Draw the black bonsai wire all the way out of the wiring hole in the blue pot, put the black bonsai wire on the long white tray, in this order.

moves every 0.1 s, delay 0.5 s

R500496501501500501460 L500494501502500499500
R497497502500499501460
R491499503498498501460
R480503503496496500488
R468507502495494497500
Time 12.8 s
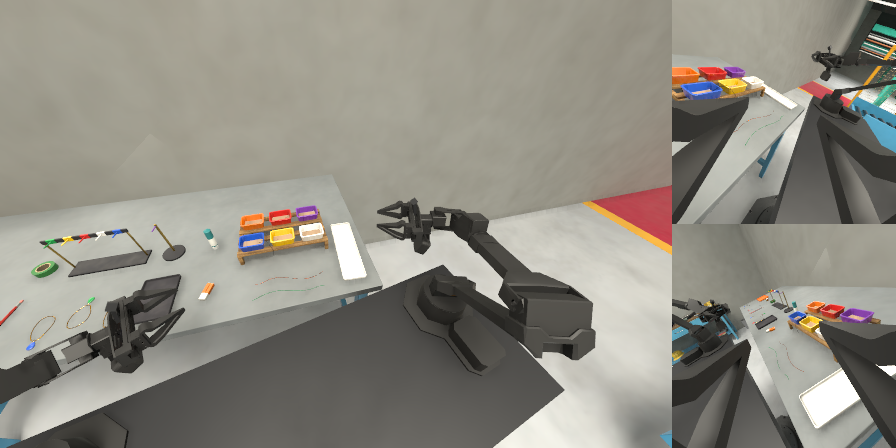C543 R530603373403508521522512597066 L413614313575508565566496425066

R456511502495494494500
R446514504496495491500
R440516504497498488500
R438518504498501486500
R438520502500504484500
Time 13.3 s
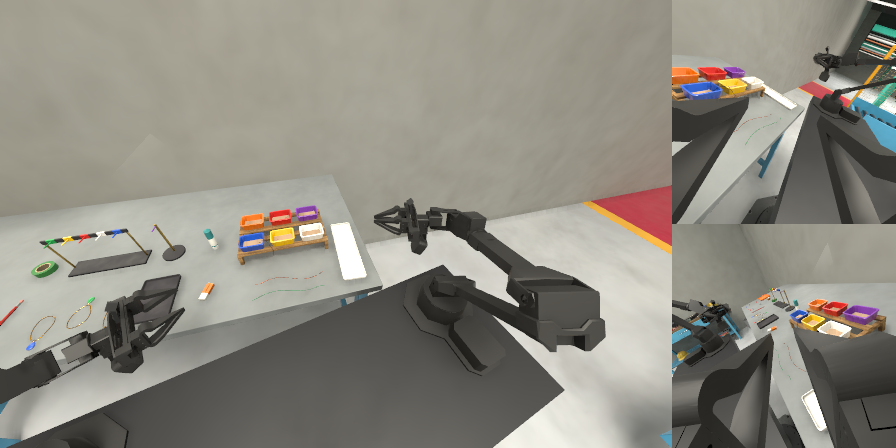C543 R527605373402509518520516597021 L413614313575508565566496425066

R437521501502507482500
R437520502505510481500
R435518502507513481500
R435517503509516481500
R434518504510519481500
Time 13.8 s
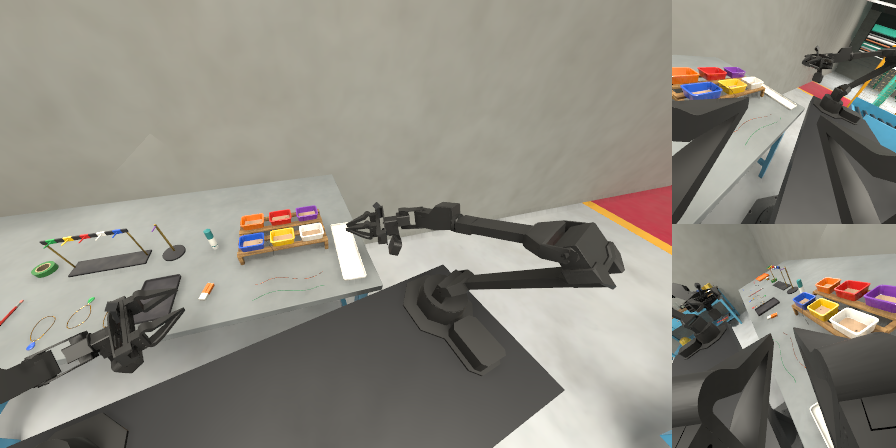C543 R506615373404527512518520596021 L413614313575508565566496425066

R435518503512521481500
R437517501513524481500
R438514500514527483500
R437514500515530485500
R441513501514531488500
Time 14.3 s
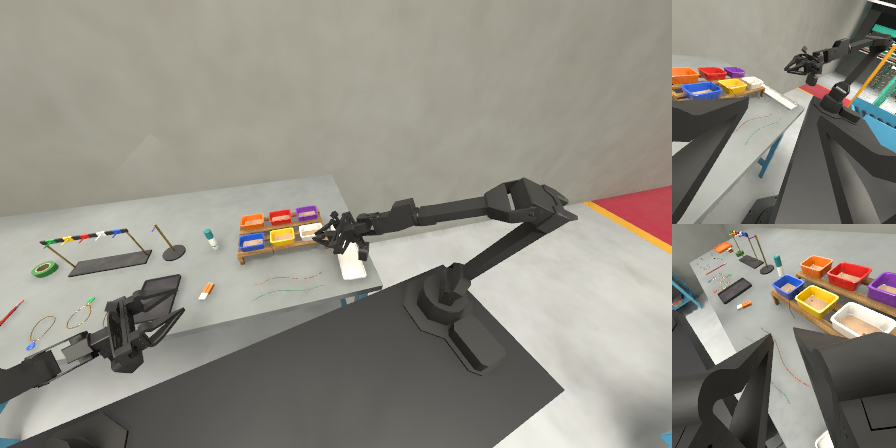C543 R482626373419551528536506593021 L413614313575508565566496425066

R447512501512531492500
R457508501509527496500
R468503500506521499500
R478498499503514501500
hold
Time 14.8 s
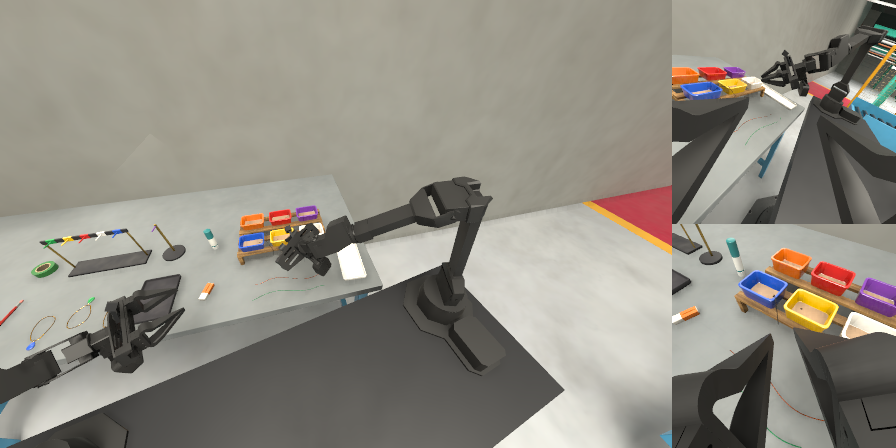C543 R461635374446561558561480577021 L413614313575508565566496425066

hold
hold
R495489499
R495491504501501503500
R496496511500503503500
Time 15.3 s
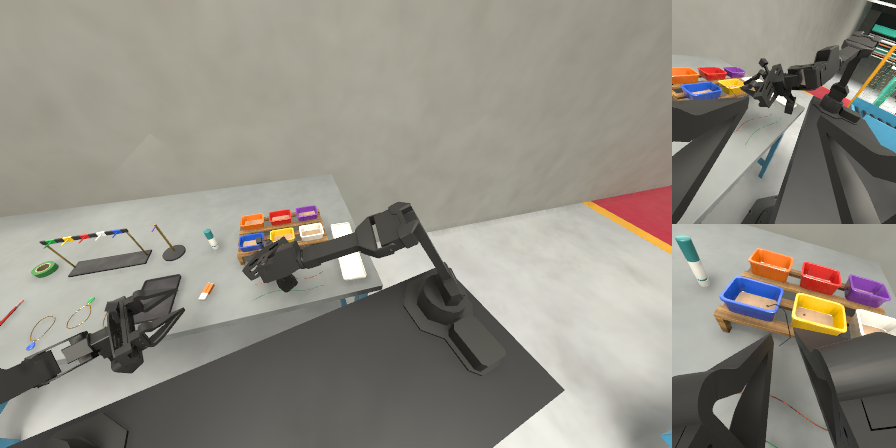C543 R446643374477557579580464548021 L413614313575508565566496425066

R495504520500505503500
R495511528499507504500
R493513532500506503500
R492510530
R491504525
R490498520
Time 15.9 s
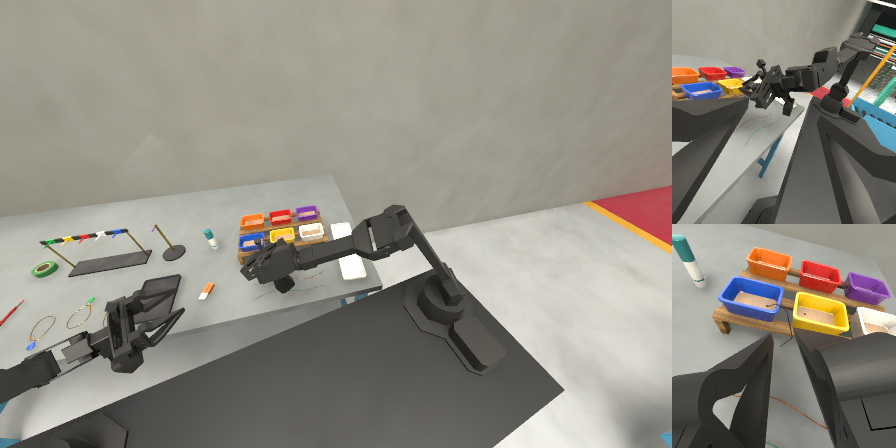C543 R445644375479557580581464547021 L413614313575508565566496425066

R491493514
R493490509502499503500
hold
hold
R496489503501500503480
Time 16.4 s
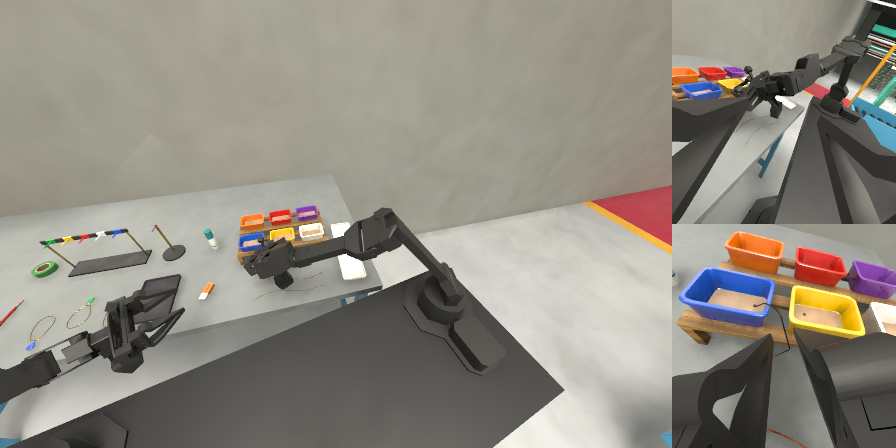C543 R444651383484558580583464542021 L413614313575508565566496425066

hold
hold
hold
hold
hold
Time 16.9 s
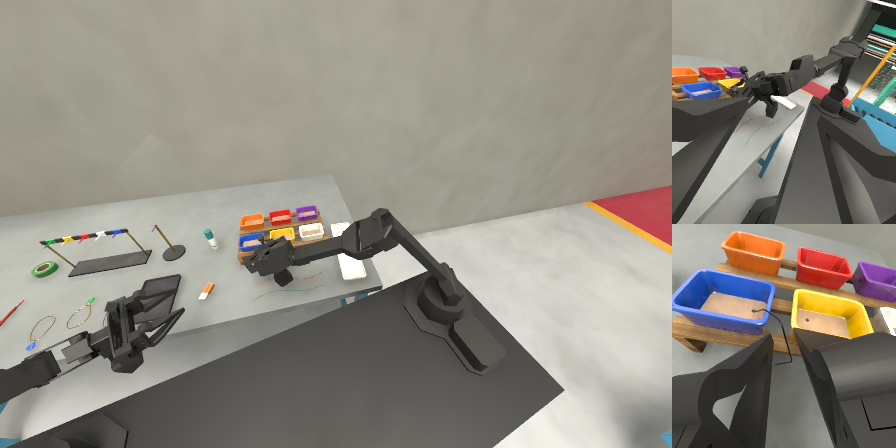C543 R443653387484557581584465542021 L413614313575508565566496425066

R502481497501500502500
R507473492
R513464487
R516454481500499503500
R519451478
R521450478
R523448479
R523446480
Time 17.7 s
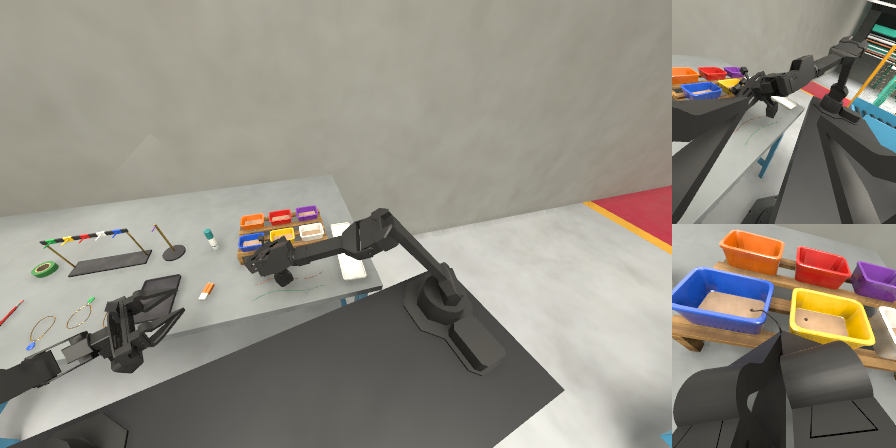C543 R443653387484557581583464542000 L413614313575508565566496425066

R524443479
R523443480
R520450482
R515459486
hold
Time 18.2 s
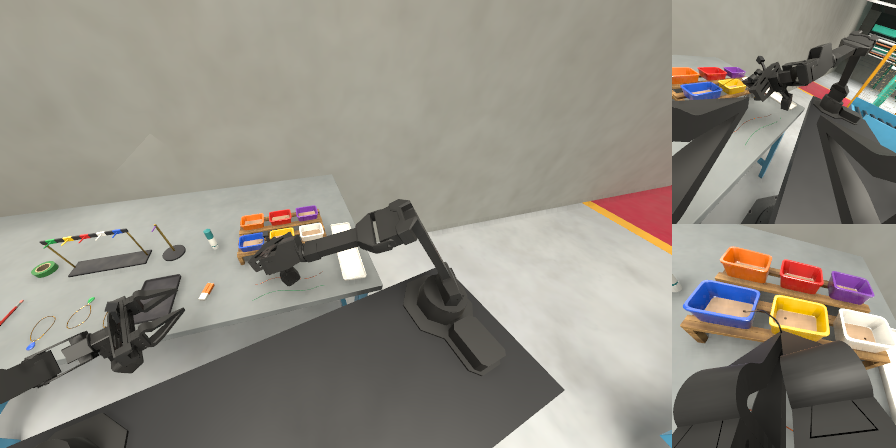C543 R451642380485557580583464542000 L413614313575508565566496425066

R505479495
hold
hold
hold
hold
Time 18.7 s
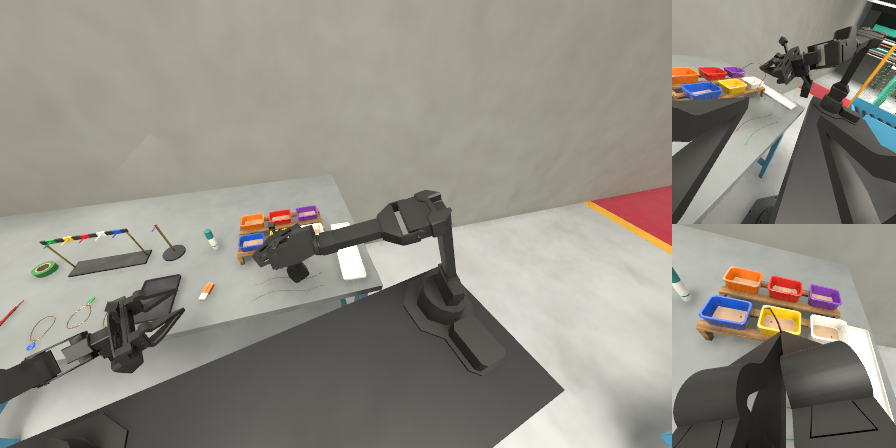C543 R459628374484557581583464542000 L413614313575508565566496425066

hold
hold
hold
hold
hold
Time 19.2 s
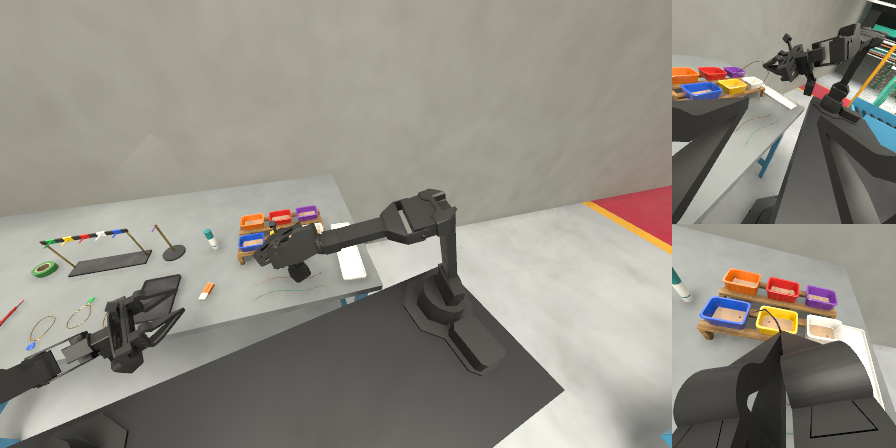C543 R461626373485557581583464542000 L413614313575508565566496425066

hold
hold
hold
hold
hold
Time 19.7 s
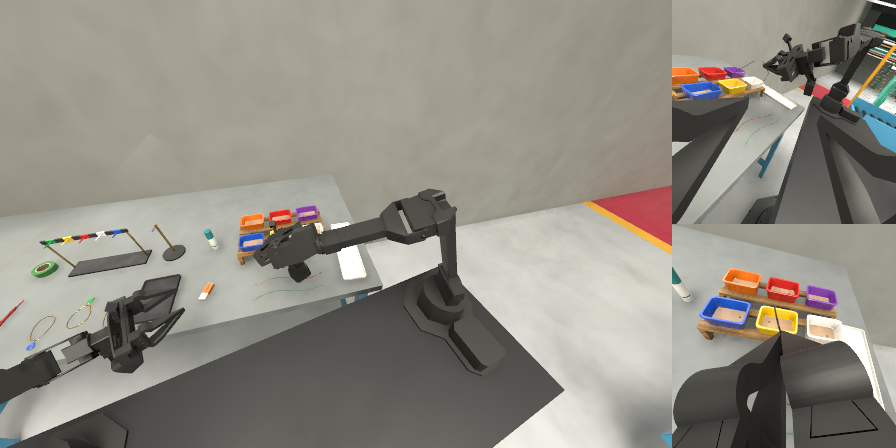C543 R461626373485557581583464542000 L413614313575508565566496425066

hold
hold
hold
hold
hold
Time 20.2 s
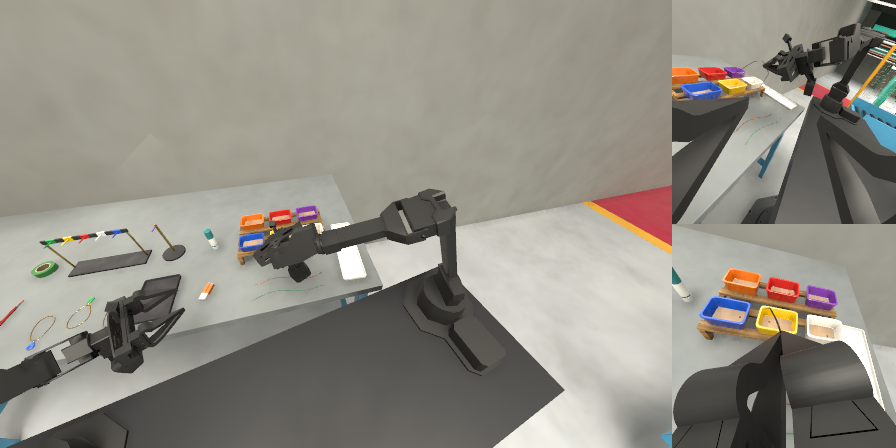C543 R461626373485557581583464542000 L413614313575508565566496425066

hold
hold
hold
hold
hold
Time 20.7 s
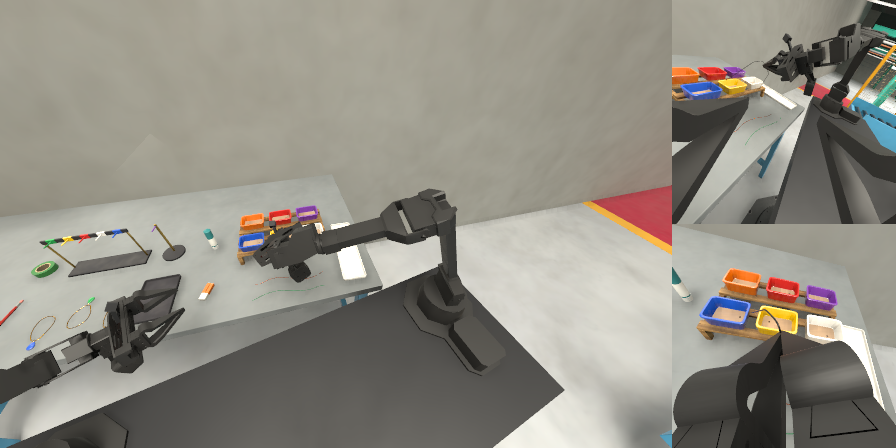C543 R461626373485557581583464542000 L413614313575508565566496425066

hold
hold
hold
hold
hold
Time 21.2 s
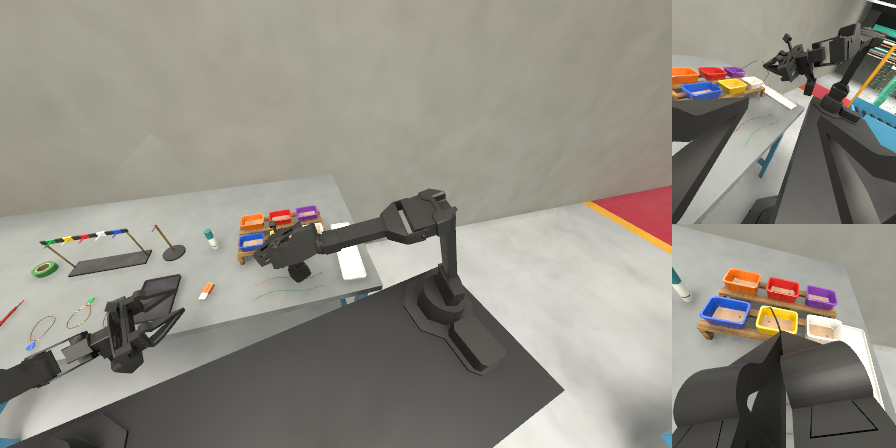C543 R461626373485557581583464542000 L413614313575508565566496425066

hold
hold
hold
hold
hold
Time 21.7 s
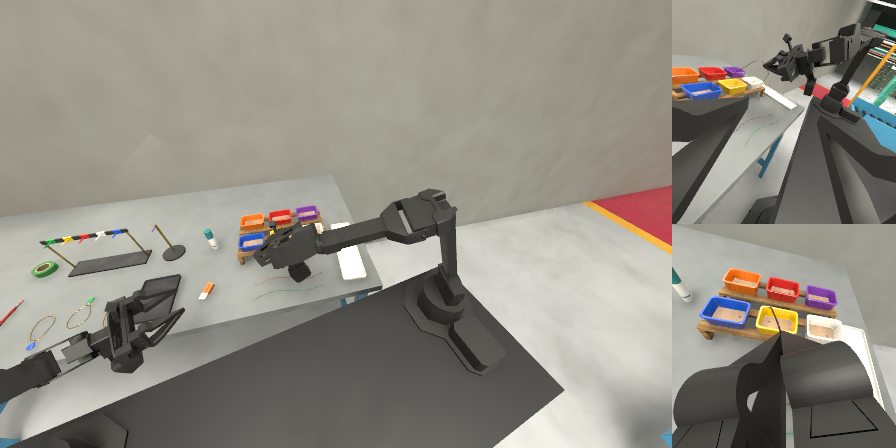C543 R461626373485557581583464542000 L413614313575508565566496425066

hold
hold
hold
hold
hold
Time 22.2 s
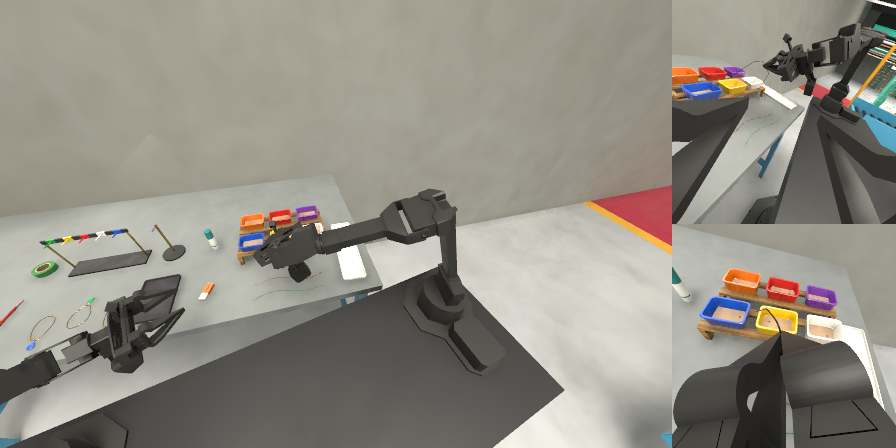C543 R461626373485557581583463542000 L413614313575508565566496425066

hold
hold
hold
hold
hold
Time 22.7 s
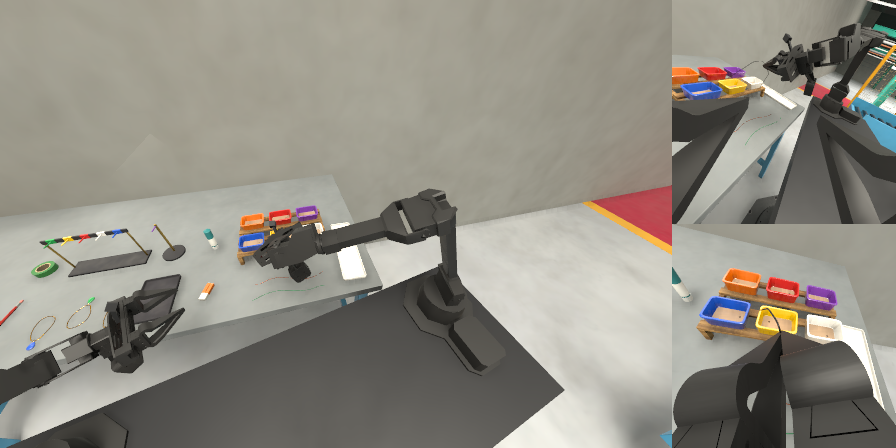C543 R461626373485557581583463542000 L413614313575508565566496425066

hold
hold
hold
hold
hold
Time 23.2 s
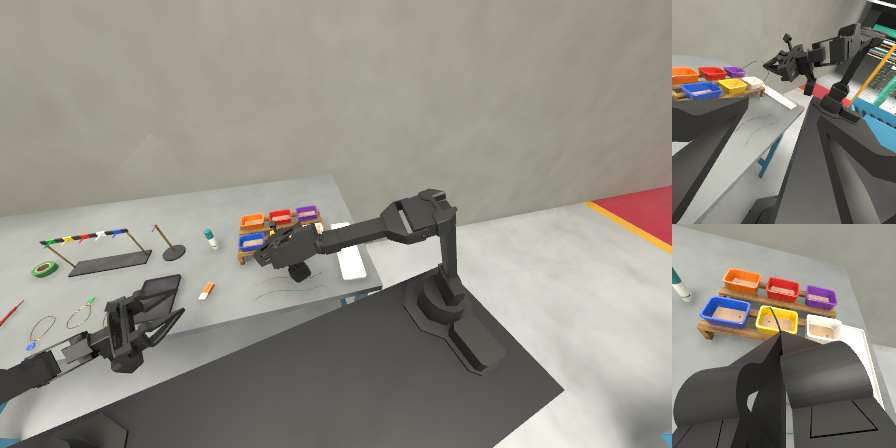C543 R461626373485557581583463542000 L413614313575508565566496425066

hold
R505482502501497501500
R510480506503494498500
R522475511504489495500
R534470516505485492500
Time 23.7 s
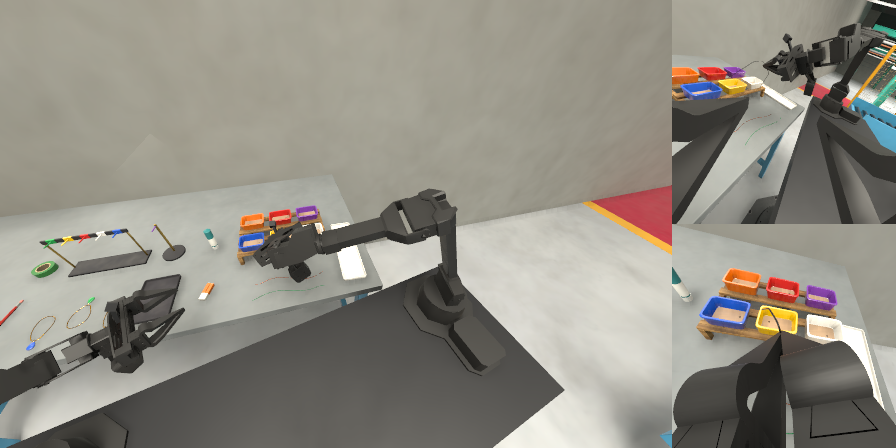C543 R461626373485557581583463542000 L413614313575508565566496425066

R548467522506481489500
R557466525508478487500
R562466527509477487500
R564468529510477488500
R563474534511479487500
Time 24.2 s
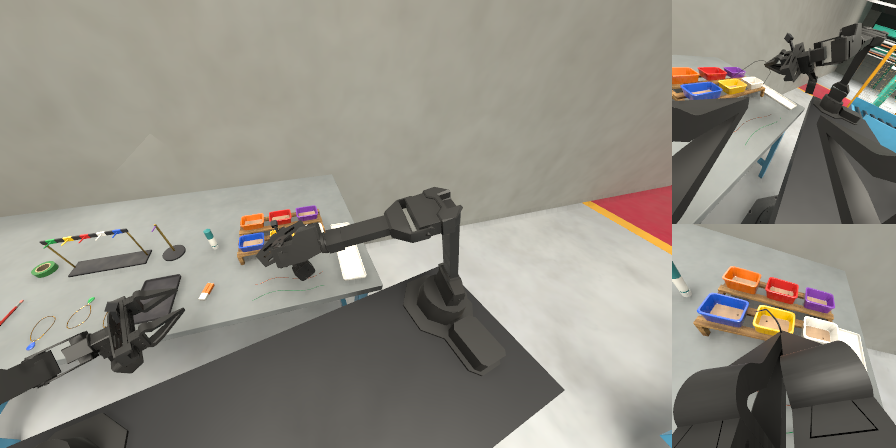C543 R462625373483557581580460545000 L413614313575508565566496425066

R562482541513482485500
R560491546513486483500
R557498549513488481500
R552502549512491480500
R545507548511492480500
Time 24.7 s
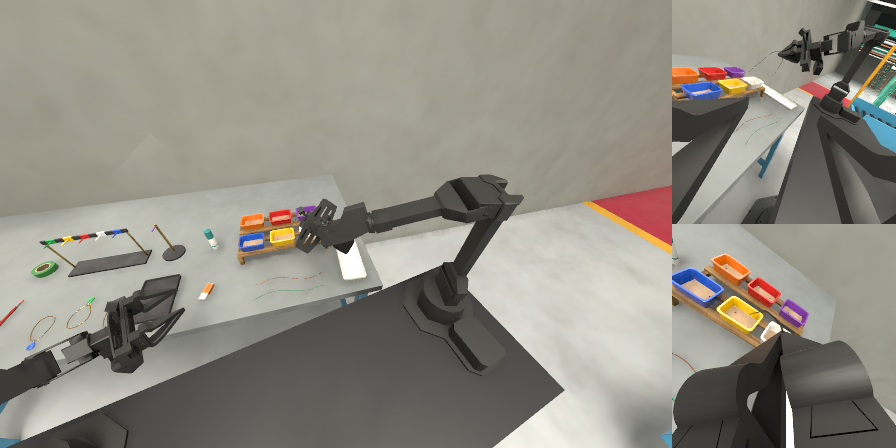C543 R481616381472555579555442560000 L413614313575508565566496425066

R531517542507494480500
R518528536503494480500
R505533531500495481500
R498533527499495483500
R496525522499496487500
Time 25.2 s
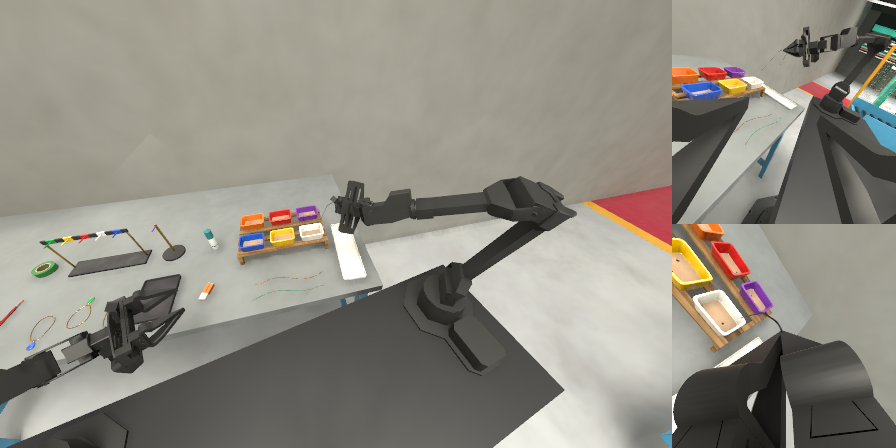C543 R506614399467550580521421558000 L413614313575508565566496425066

R495514518500497492500
R495504513
R496497509501499499500
hold
hold
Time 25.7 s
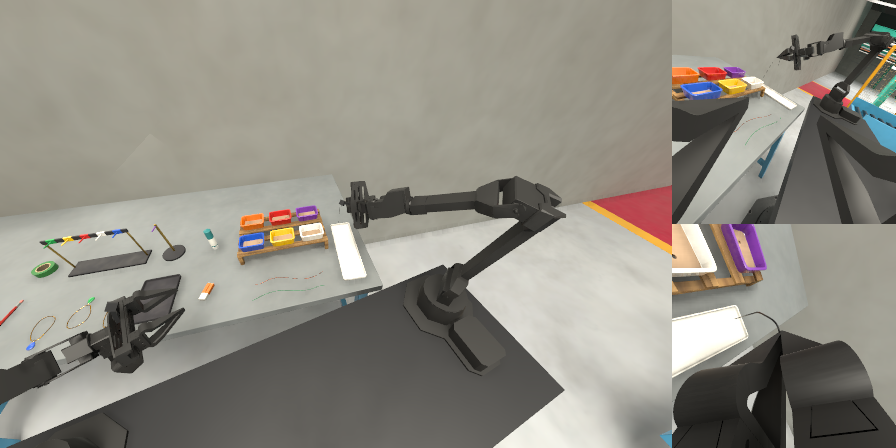C543 R514626413476555580493417555000 L413614313575508565566496425066

hold
hold
hold
hold
hold
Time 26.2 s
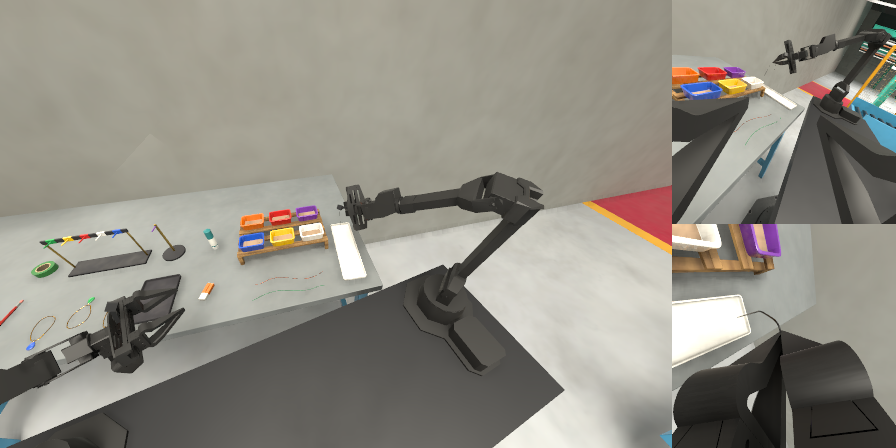C543 R513632417478559578484419556000 L413614313575508565566496425066

hold
hold
hold
hold
hold
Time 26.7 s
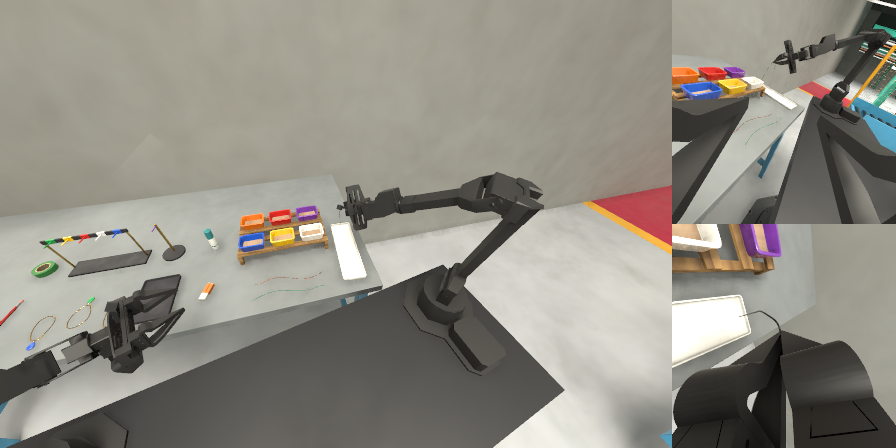C543 R513632417478559578484419557000 L413614313575508565566496425066

hold
hold
hold
hold
R499496496501501503500
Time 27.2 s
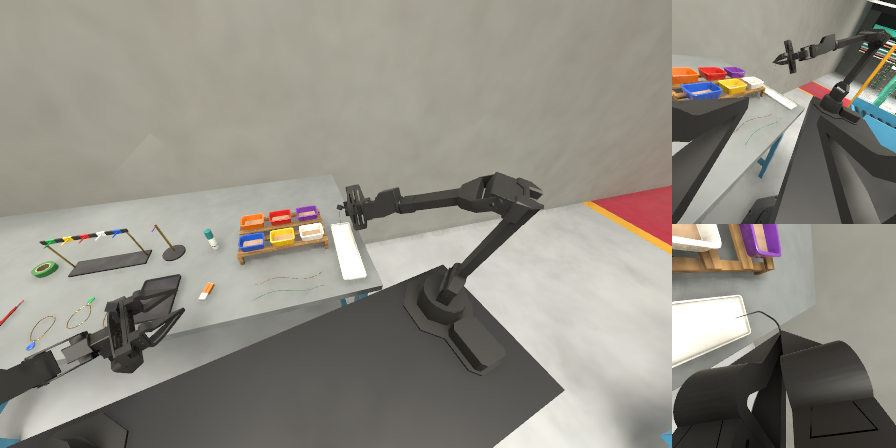C543 R513632417478559578484419557000 L413614313575508565566496425066

R501501487500502505500
R504510475498504507500
R505516464496504509500
R506518457495502509500
R508519453495500508500
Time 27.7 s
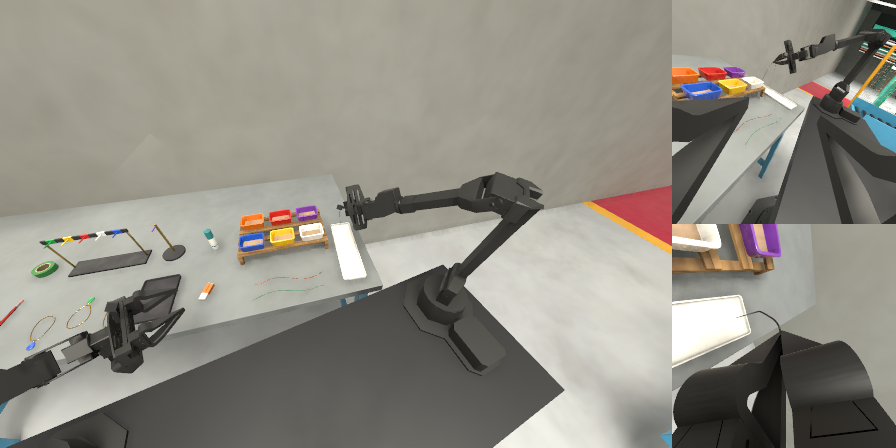C543 R513632417478559578484419556000 L413614313575508565566496425066

R509521451495498507500
R509524451495497505500
R507530453495496502500
R505534456495495499500
R503537461495496497500
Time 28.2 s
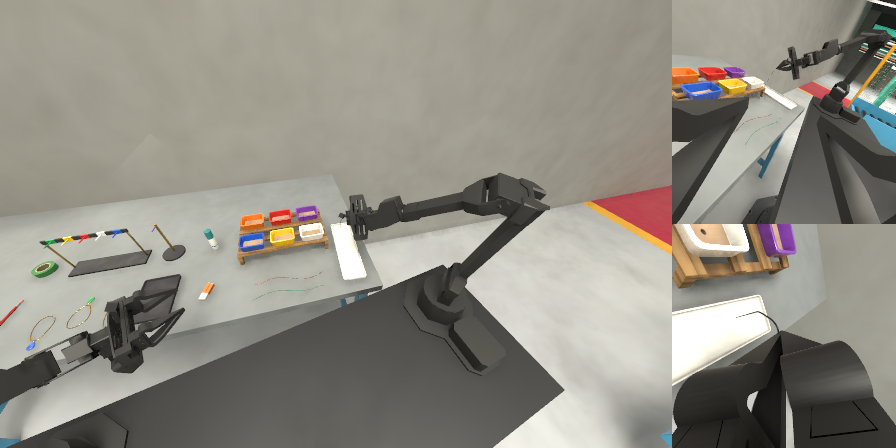C543 R515638408478561576494421562000 L413614313575508565566496425066

R501539467496497494500
R498535475497497494500
R494529482498497494500
R492524487499498494500
R491521491500498494500
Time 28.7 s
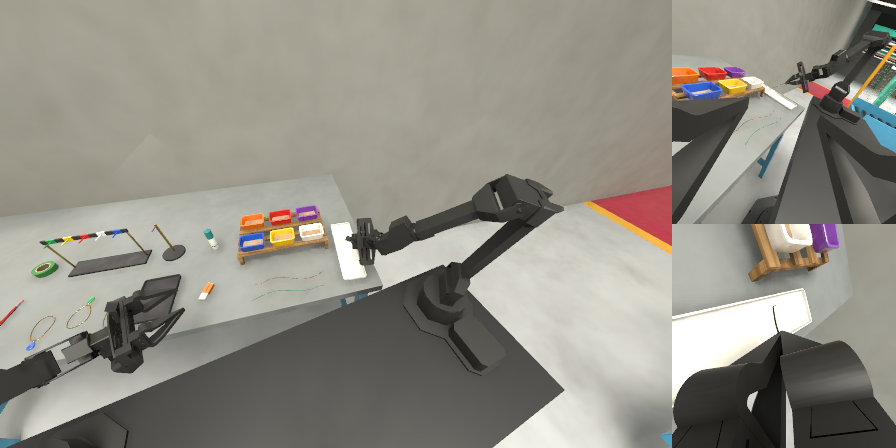C543 R518649389473566570497427568000 L413614313575508565566496425066

R489516493500498495500
R490513494500498496500
R492508496
hold
hold
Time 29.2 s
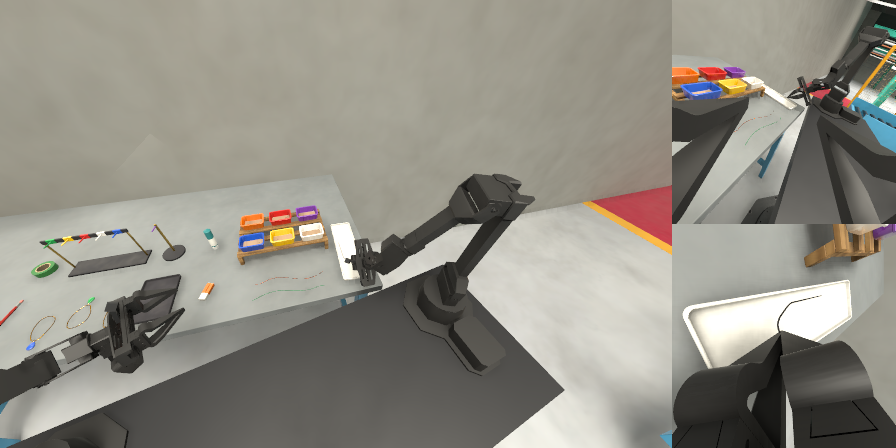C543 R519664379476572565489431572000 L413614313575508565566496425066

hold
R494492501501500502512
R494488502
R496491500500499502500
hold
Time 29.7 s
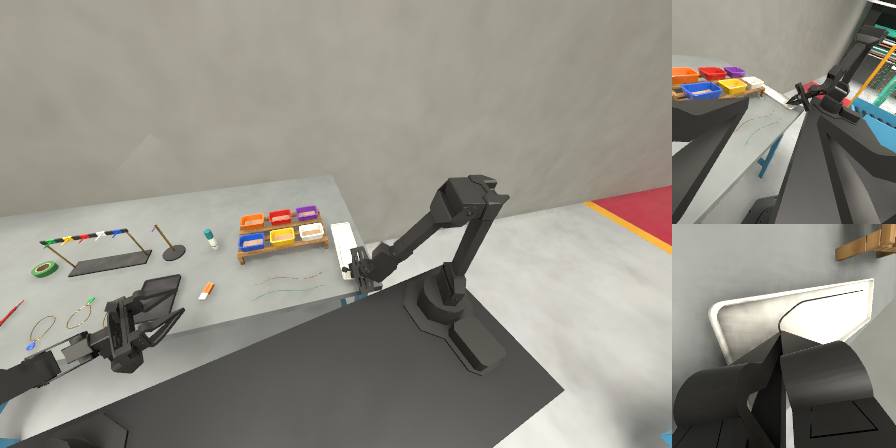C543 R518670377481574564483433572000 L413614313575508565566496425066

R496489498
R499486494501500501500
R501478489
R502470483501499501500
R502459478502499503500
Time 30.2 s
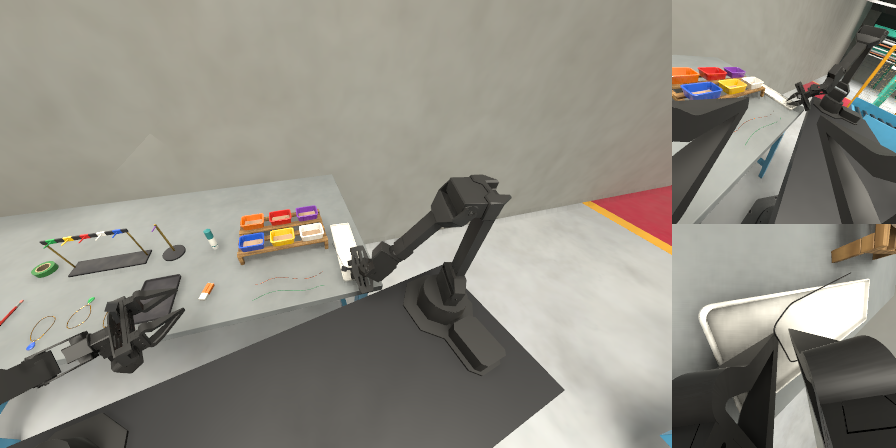C543 R517669377481574565483432572012 L413614313575508565566496425066

R502450475503499504500
R503446474502500504500
R503446476500501504500
R502455481498501503500
R500465486497501503500
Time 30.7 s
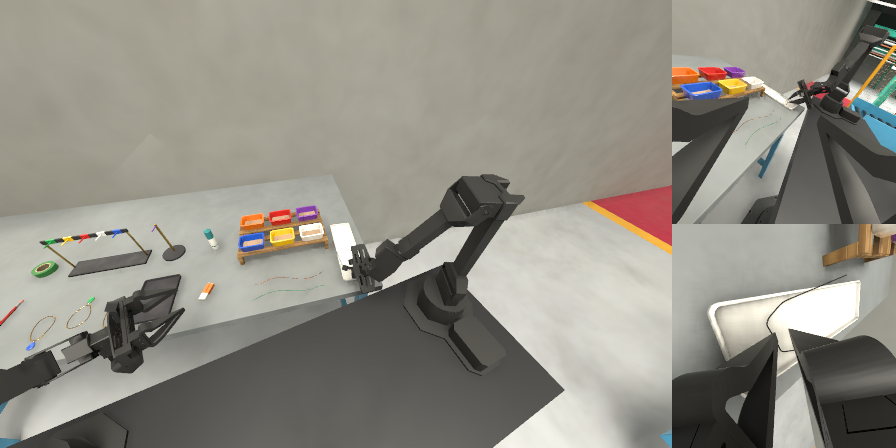C543 R518665375481573565482432571012 L413614313575508565566496425066

R498477491
hold
hold
hold
R491496505500504506500
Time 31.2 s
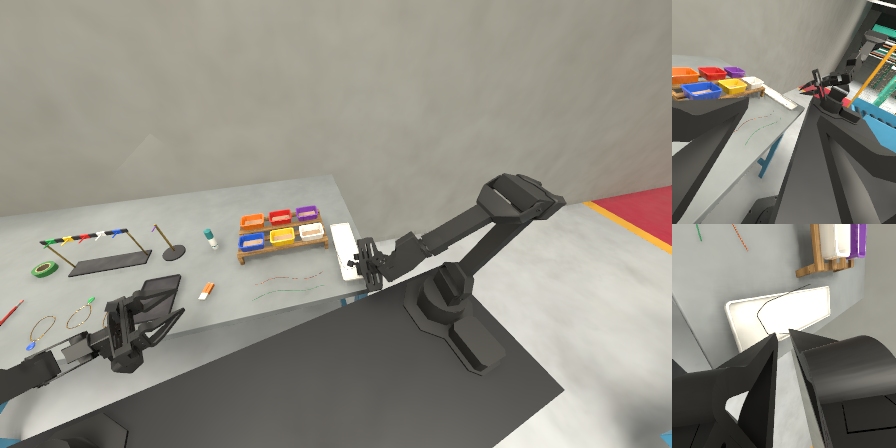C543 R521646366480571567483430569012 L413614313575508565566496425066

R488499512499509510500
R484503521498517516500
R482507528496523520500
R480510532495527524500
R479512534494528526500
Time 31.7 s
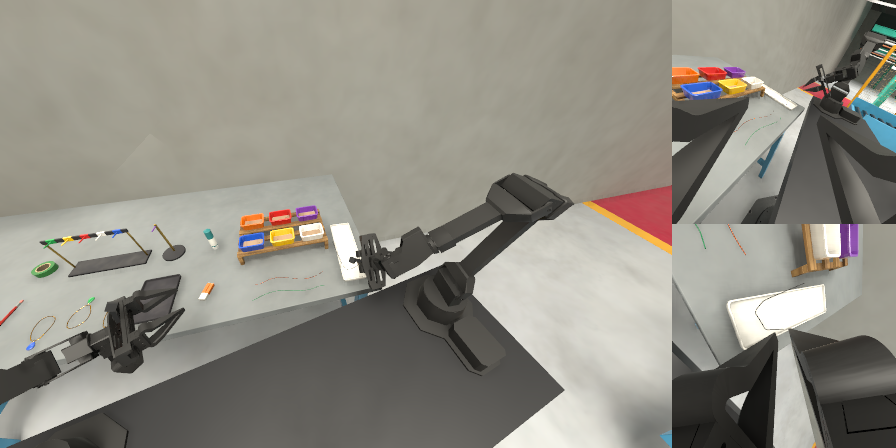C543 R522642364480573566484431571012 L413614313575508565566496425066

R478513535494529528500
R478513535493528528500
R476512534492528528500
R475512534492527529500
R474512534492527529500
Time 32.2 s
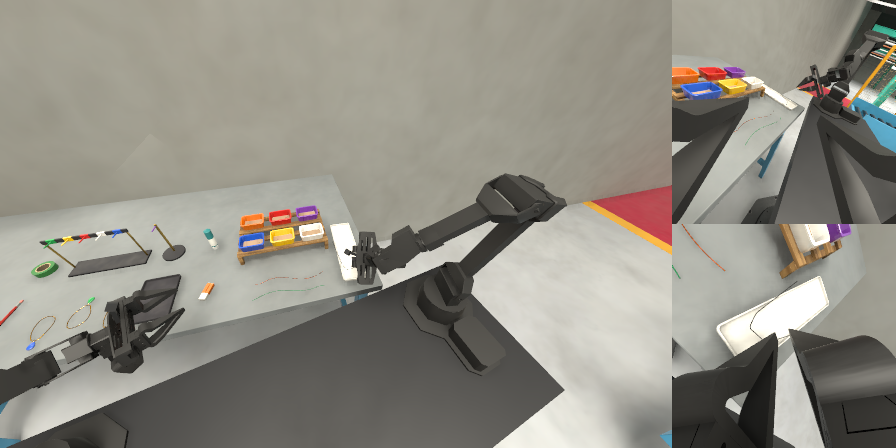C543 R518646371482572567514434574012 L413614313575508565566496425066

R473512534491526529500
R474512535491526529500
R475511535491525528500
R479508530492520524500
R483505523494515518500
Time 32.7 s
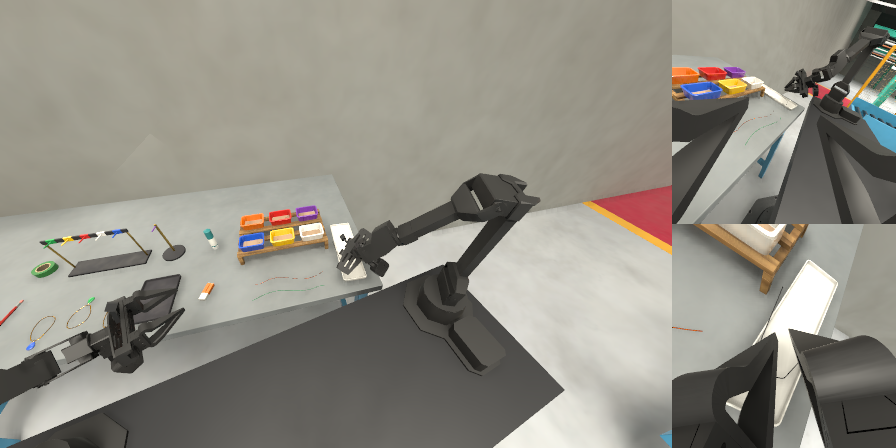C543 R512653384483573566563457564012 L413614313575508565566496425066

R488500515497509512500
R491497509499504507500
hold
hold
R492496507
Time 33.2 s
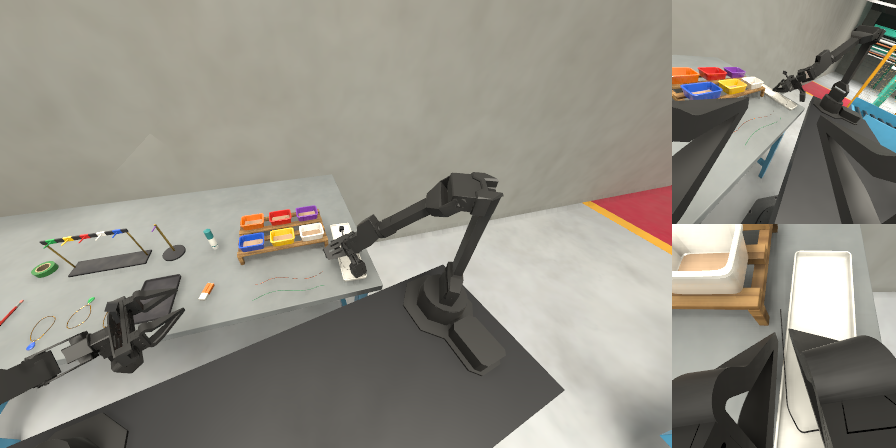C543 R504660394480575563591490541012 L413614313575508565566496425066

R491499510
R490502514501502502500
R492504516
R492504517501502503500
R493503515
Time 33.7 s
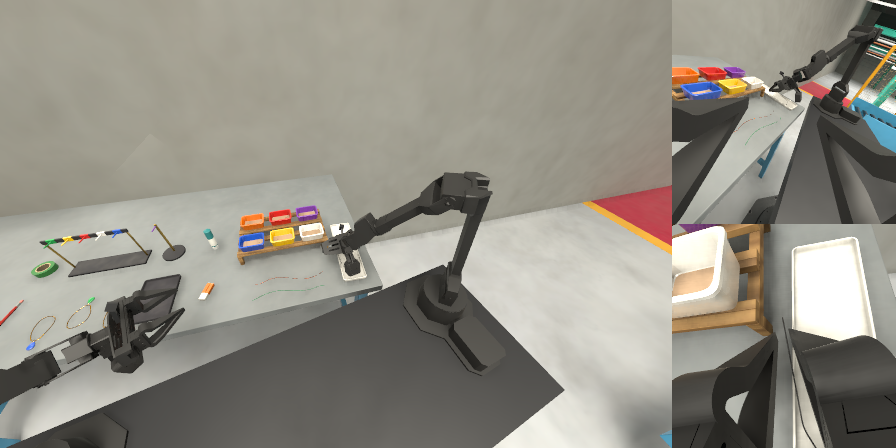C543 R502662398477576561595503532012 L413614313575508565566496425066

R493500512
hold
hold
hold
R495493506501501502488
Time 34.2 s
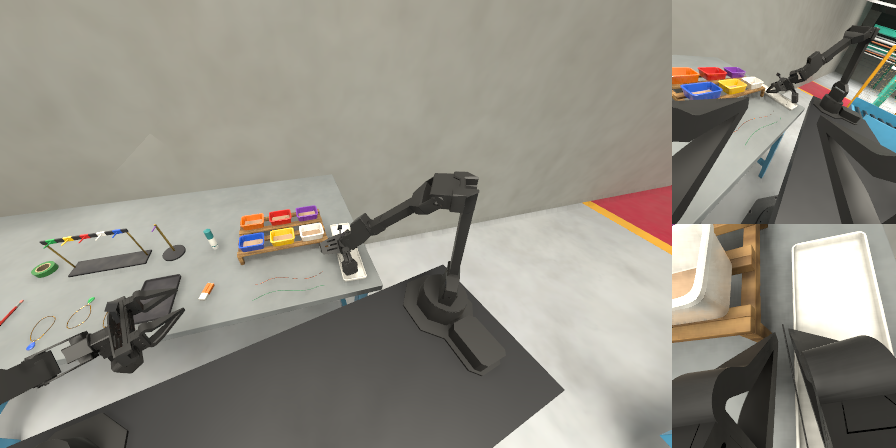C543 R501665401478576561595503531012 L413614313575508565566496425066

hold
hold
hold
hold
hold
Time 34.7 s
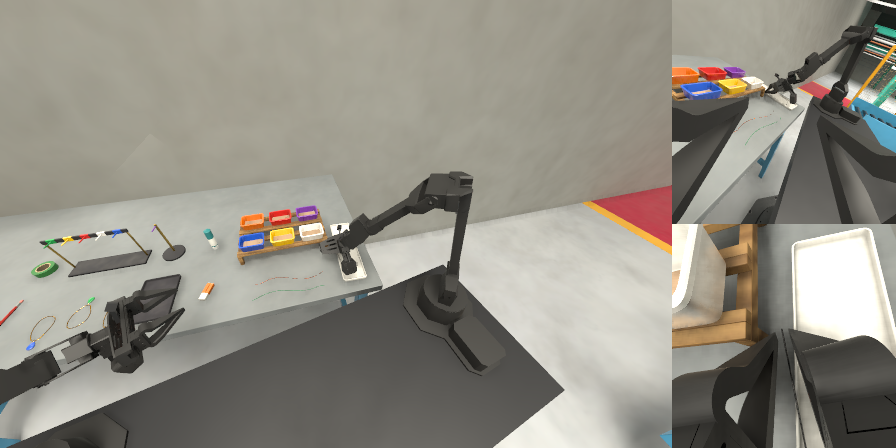C543 R500667403478576561595503531012 L413614313575508565566496425066

R498494504501505502500
R501494503501509502500
R504493503500513502500
R504493502500515502500
R505496504498515501500
R505500505495513500500
R503502505492509500500
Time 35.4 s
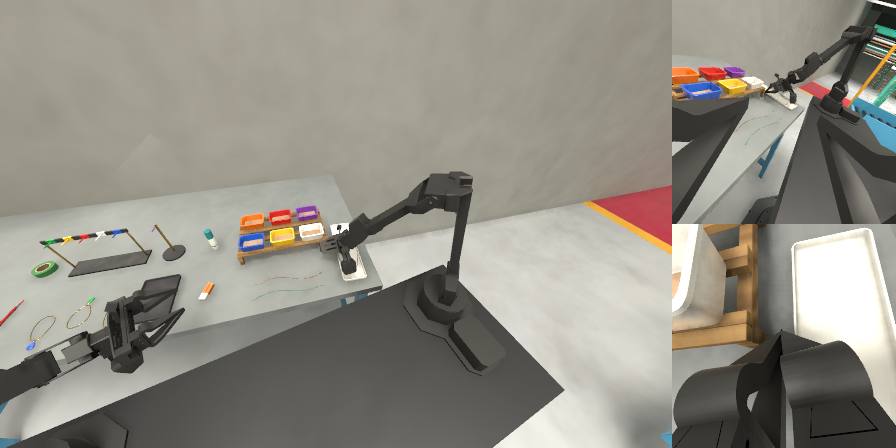C543 R500667403478576561595504530000 L413614313575508565566496425066

R501502505492507501500
R499499506494505502500
hold
hold
hold
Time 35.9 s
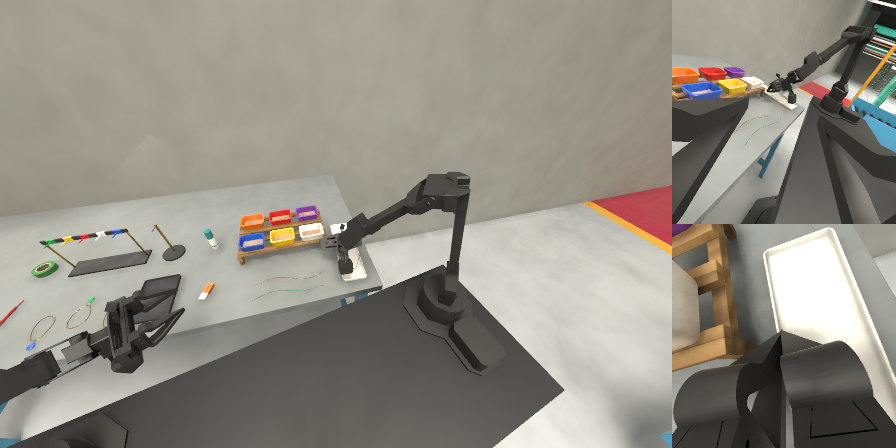C543 R504667404490578562599503512000 L413614313575508565566496425066

R494494504501500502512
hold
hold
hold
hold
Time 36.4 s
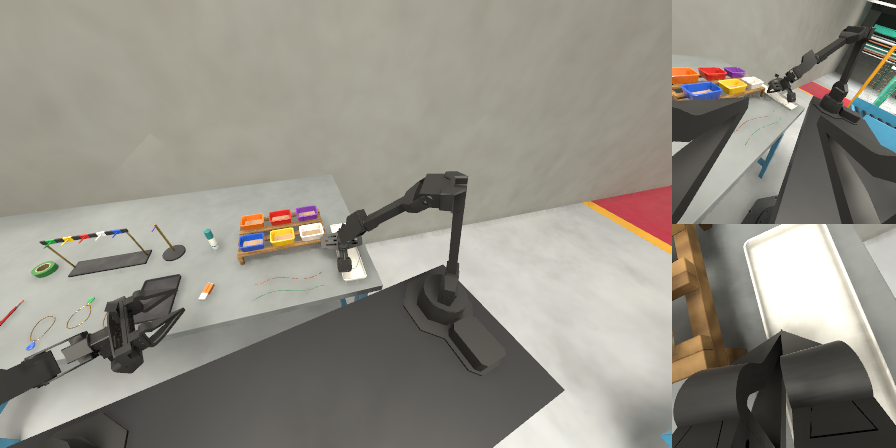C543 R506669404495583556600503505000 L413614313575508565566496425066

hold
R496490502
R499483497
R501474492502499501500
R502464486
R501456480504498501500
R500448476506499501500
R497439475508499502500
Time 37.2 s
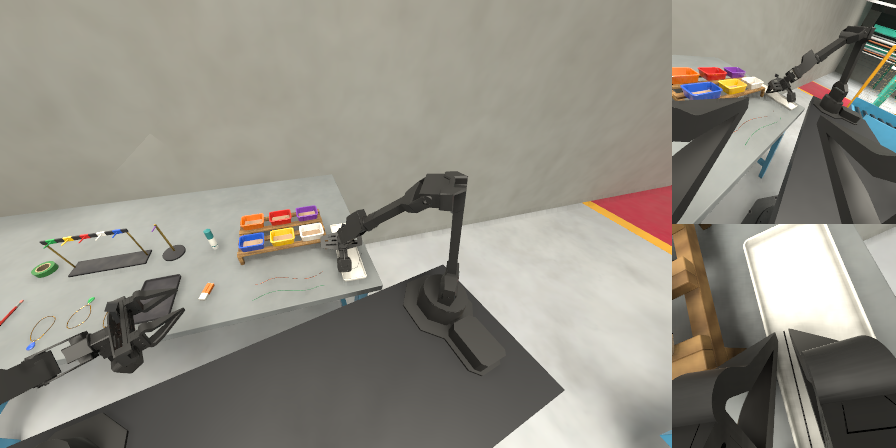C543 R506670404495583555600503505012 L413614313575508565566496425066

R494433476509499504500
R493437480508499505500
R493448485
R494463491504500505500
R495476495
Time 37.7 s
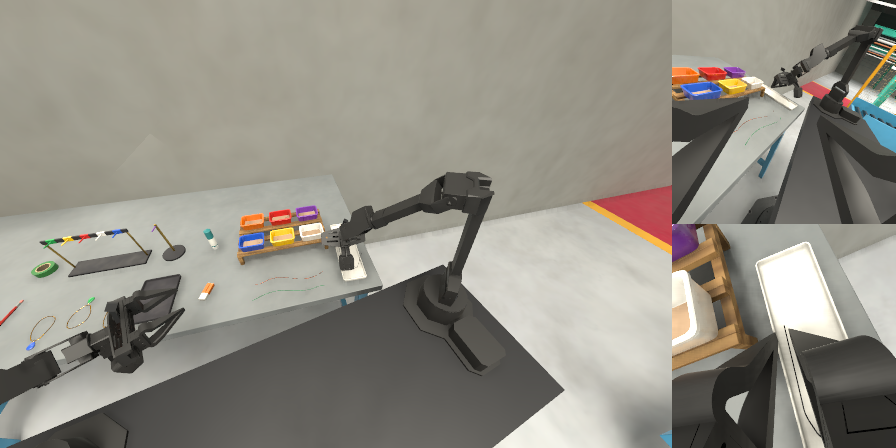C543 R507657398496581558600501506012 L413614313575508565566496425066

R495483498
hold
hold
hold
hold
